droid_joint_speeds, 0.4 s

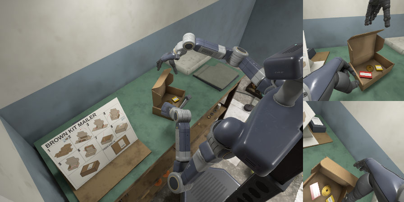R joints 9 95 -71 58 72 -76 21, 632 15 1124, -4 -2 -100, 88 47 -4, 96, tips 15 -12 123, 21 104 125, 4 106 126, -12 102 123, -28 101 104. L joints 66 31 -80 127 23 -77 63, 457 118 986, 20 -52 -83, -95 -30 -5, 5, tips 15 -32 125, 15 -61 125, 6 -43 75, -10 -40 66, -22 -39 59. Torso joints 595. Base. Camera -35 639 1840, 54 -40 -74, -61 -79 -1

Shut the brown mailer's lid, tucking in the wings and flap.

[-0.07, -0.02, -0.02, -0.13, -0.01, 0.02, -0.06, 0.11, 0.000, 0.022, 0.003, -0.001, -0.016, 0.003, 0.000, -0.025, -0.001, 0.000, -0.023, 0.000, -0.001, -0.017, 0.009, -0.05, -0.19, -0.17, -0.29, -0.27, 0.30, -0.03, 0.95, 0.000, 0.000, 0.000, 0.000, 0.000, 0.000, 0.000, 0.000, 0.000, 0.000, 0.000, 0.000, 0.000, 0.000, 0.000, 0.000, 0.000, 0.000, 0.000]
